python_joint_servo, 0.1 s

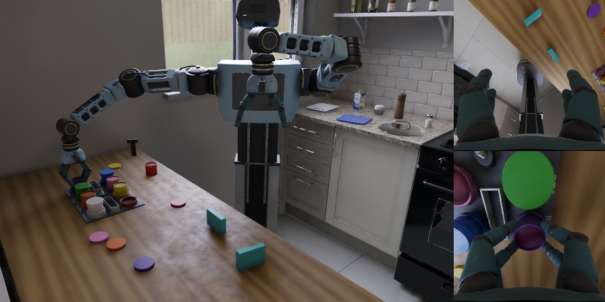R joints 80 95 -113 60 109 -62 7, 269 -707 53, 0 0 -100, 69 -73 0, 31, tips 19 -24 130, 19 24 131, -19 24 131, -19 -23 131. L joints 118 13 -96 73 -64 98 -29, 485 18 379, 0 0 -100, 0 -100 0, 112, tips 19 66 131, 19 -66 131, -19 -66 131, -19 66 131. Torso joints 814. Base. Camera 1446 32 648, -93 -11 -35, -11 99 0
right.servo_j([1.396, 1.651, -1.979, 1.051, 1.904, -1.077, 0.126])
right.gripper.move(0.031)
right.move_thumb(0.019, -0.024, 0.130)
right.move_index(0.019, 0.024, 0.131)
right.move_middle(-0.019, 0.024, 0.131)
right.move_ring(-0.019, -0.023, 0.131)
left.servo_j([2.056, 0.224, -1.683, 1.279, -1.118, 1.705, -0.511])
left.gripper.move(0.112)
left.move_thumb(0.019, 0.066, 0.131)
left.move_index(0.019, -0.066, 0.131)
left.move_middle(-0.019, -0.066, 0.131)
left.move_ring(-0.019, 0.066, 0.131)
torso.move(0.814)
base.move(0.000, 0.000, 0.000)

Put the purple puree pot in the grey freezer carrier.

right.servo_j([1.389, 1.645, -1.988, 1.044, 1.916, -1.064, 0.121])
right.gripper.move(0.016)
right.move_thumb(0.018, -0.014, 0.128)
right.move_index(0.019, 0.008, 0.126)
right.move_middle(-0.019, 0.008, 0.126)
right.move_ring(-0.019, -0.008, 0.126)
